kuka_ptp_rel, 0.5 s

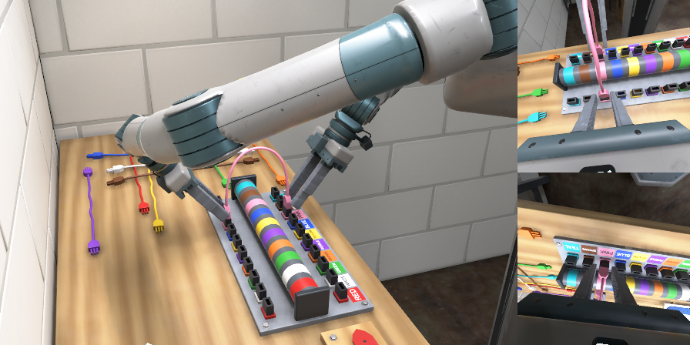R joints 37 27 -87 128 10 -79 55, 425 27 60, 45 37 -81, -64 77 0, 35. L joints 67 30 -93 68 115 -79 -110, 560 139 60, -48 -40 -78, -64 77 0, 32. Torso joints 893. Base. Camera 69 1084 710, 34 -82 -46, -92 -38 -1

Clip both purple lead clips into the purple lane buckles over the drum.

R: PTP_REL {A1 14.84, A2 6.22, A3 1.11, A4 -3.28, A5 31.88, A6 1.94, A7 -17.09}
L: PTP_REL {A1 3.88, A2 -0.42, A3 -0.86, A4 -5.78, A5 0.11, A6 -0.64, A7 -0.08}
